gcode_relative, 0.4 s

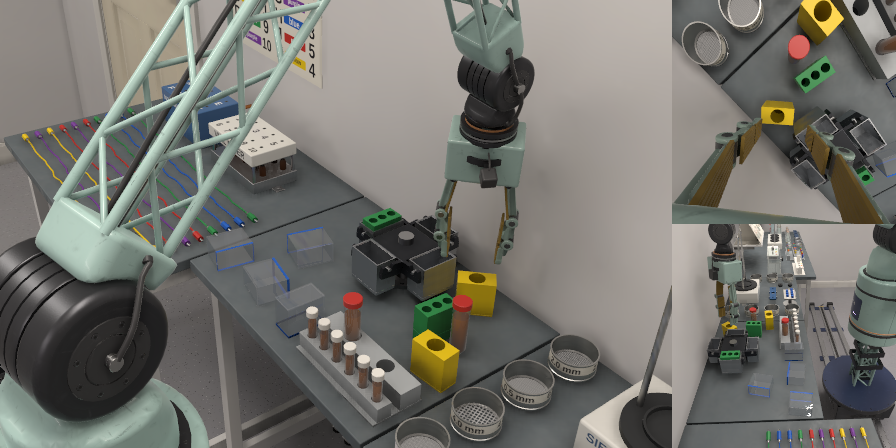R 759 177 137, 8 9 -99, -68 73 1, 81. Camera -90 -620 913, 48 69 -54, 82 -57 1

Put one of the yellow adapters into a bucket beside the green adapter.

G91 G1 X2.5 Y-11.0 Z-24.2 A0.2 B-0.1 C2.1 S80.7
